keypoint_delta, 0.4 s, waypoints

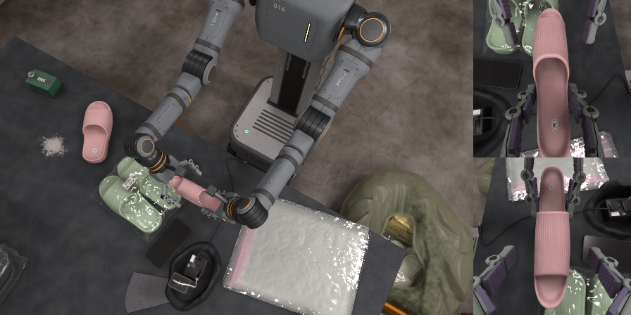R -148 1129 329, 52 80 -31, -51 0 -86, 106. L -76 1138 289, -51 80 31, 51 -1 86, 49. Camera 1250, 0 93 36, 100 0 0

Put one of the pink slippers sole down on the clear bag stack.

R484491511501500499499501500 L520499490493500491504500506
